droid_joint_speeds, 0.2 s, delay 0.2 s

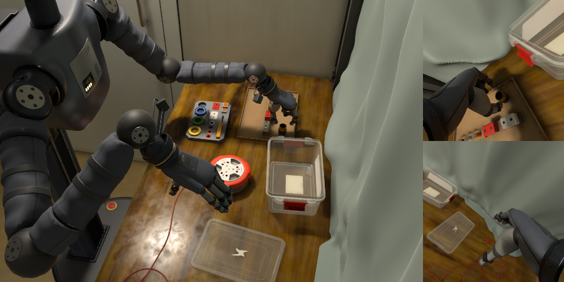R joints 49 61 -23 123 62 -98 40, 490 -312 383, 0 0 -100, 100 0 0, 96, tips 15 -12 123, 21 106 124, 4 106 125, -13 107 122, -28 104 102. L joints 27 17 -9 74 16 -60 5, 652 289 62, 3 0 -100, -100 -1 -3, 25, tips 15 -19 124, 15 -75 125, 7 -44 75, -10 -40 66, -21 -39 60. Torso joints 745. Base. Camera 646 -854 1123, -16 68 -72, 98 19 -4

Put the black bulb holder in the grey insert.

[0.00, 0.00, 0.00, 0.00, 0.00, 0.00, 0.00, 0.00, 0.000, 0.000, 0.000, 0.000, 0.000, 0.000, 0.000, 0.000, 0.000, 0.000, 0.000, 0.000, 0.000, 0.000, 0.000, -0.01, -0.02, -0.01, -0.09, -0.01, 0.09, -0.01, 0.74, 0.000, 0.000, 0.000, 0.000, 0.000, 0.000, 0.000, 0.000, 0.000, 0.000, 0.000, 0.000, 0.000, 0.000, 0.000, 0.000, 0.000, 0.000, 0.00]
